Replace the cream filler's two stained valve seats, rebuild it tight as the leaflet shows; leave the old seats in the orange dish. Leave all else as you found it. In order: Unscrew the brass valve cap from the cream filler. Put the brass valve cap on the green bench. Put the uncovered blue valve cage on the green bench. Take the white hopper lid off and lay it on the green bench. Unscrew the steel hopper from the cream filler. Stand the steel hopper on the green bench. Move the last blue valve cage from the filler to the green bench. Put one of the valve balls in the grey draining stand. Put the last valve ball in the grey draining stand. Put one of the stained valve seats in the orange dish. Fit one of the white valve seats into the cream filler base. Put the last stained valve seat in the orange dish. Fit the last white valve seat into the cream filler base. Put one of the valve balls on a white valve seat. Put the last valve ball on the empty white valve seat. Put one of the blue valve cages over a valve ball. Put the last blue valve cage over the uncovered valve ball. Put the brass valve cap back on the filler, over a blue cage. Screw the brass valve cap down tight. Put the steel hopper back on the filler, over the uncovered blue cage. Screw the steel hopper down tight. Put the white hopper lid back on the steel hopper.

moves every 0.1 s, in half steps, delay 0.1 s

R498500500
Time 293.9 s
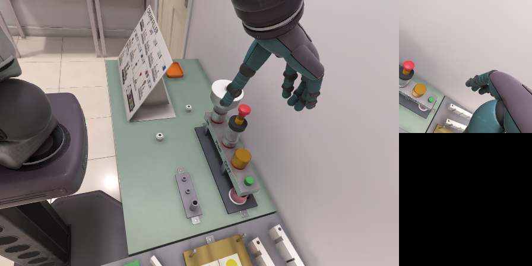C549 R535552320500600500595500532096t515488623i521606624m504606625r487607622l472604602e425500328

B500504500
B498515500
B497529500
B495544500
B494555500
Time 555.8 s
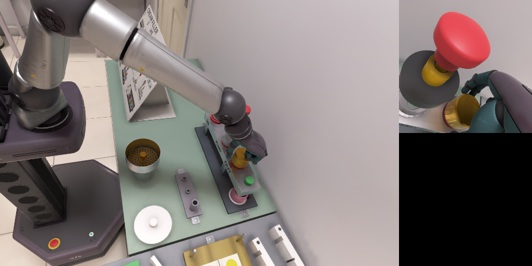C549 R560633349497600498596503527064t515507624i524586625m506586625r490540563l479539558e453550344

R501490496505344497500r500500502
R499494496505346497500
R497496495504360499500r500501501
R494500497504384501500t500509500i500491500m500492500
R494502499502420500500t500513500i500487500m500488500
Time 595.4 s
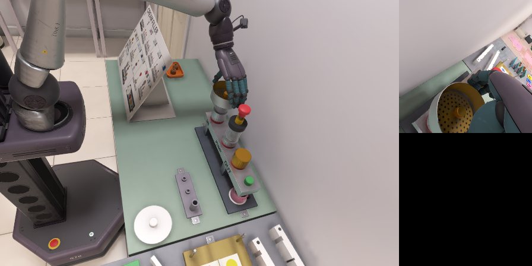C549 R545610394500600500566500425096t516481620i521615619m504612622r487612619l473605601e440538387

R496498497500386500500t502500500l499506496
R496500497500378500500t502502501
R498498500500378498500
R500498498501384496500t499500500
R500496498501386496500t498500500
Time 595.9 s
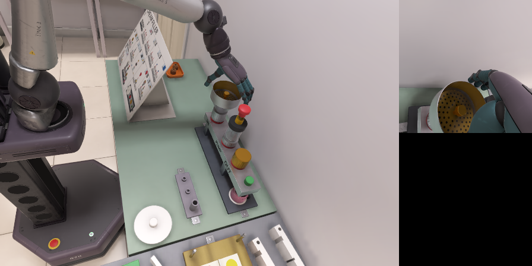C549 R544610394498600500599502488096t517479618i521614619m504615620r487616617l472612597e434535375

R501496496503388496500
R500496498502382498500e545524407
R500494498502370498500
R500494500504356499500
R500494498504348499500
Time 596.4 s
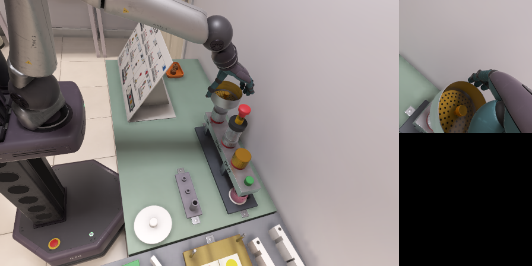C549 R544610394499600498579502561096t515479618i521614619m504615620r487616617l472612597e442539359

R500494498506350499500
R499496496506368499500
R497498495504394501500t500508504i500490505m500490505r500489505l500486509
R496500497502428500500t500513506i500488506m500488505r500487505l500485509
R496500499502458500500i500488505m500488504r500487504
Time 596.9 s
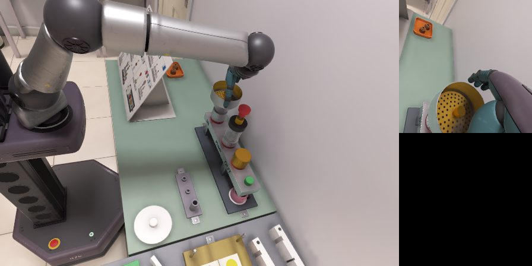C549 R545610394500600500504500600096t515482620i521610622m504611623r487611619l472606601e462554349

Rt500510503i500492502m500489501r500490501l500498501
Rt500501500i500501499m500494500r500495500l500499501
Rt500504501i500499500m500499500r500499500l500502499
Rt501523504i500490503m500494501
Rt502543502i499478505m501488501
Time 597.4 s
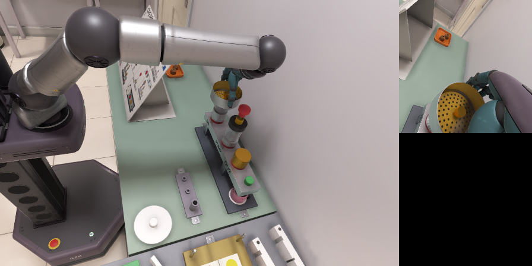C549 R545610394500600500491500600096t515489623i521606624m504603625r487599622l472598606e464557349

Rt502550500i499473505m501484501
R498500500500510500500m501483501
R498500502500534500500t502550499i499468505m500479500r500496500l499500500
R498500502500568500500
R498500502500604500500l500501500
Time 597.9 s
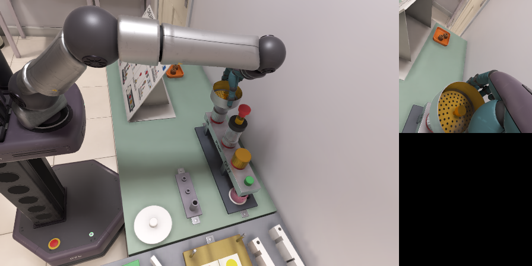C549 R545609394500600500499500600096t515493624i521606624m504603625r487598622l472595607e461554349

R498502502500632500500r500494501
R498502502500648500500
R498502500500650500500
R498502500498642500500
R498502500498630500500
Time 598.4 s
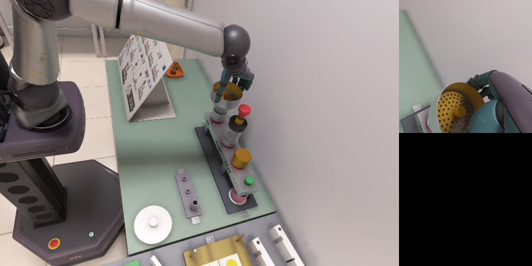C549 R544610394499600500575500566096t515491624i521605624m503602625r487596622l472597606e440538361

R498502500498622500500
R498502500500616500500
R498502500500614500500
R498502498498616500500
R500502498498622502500
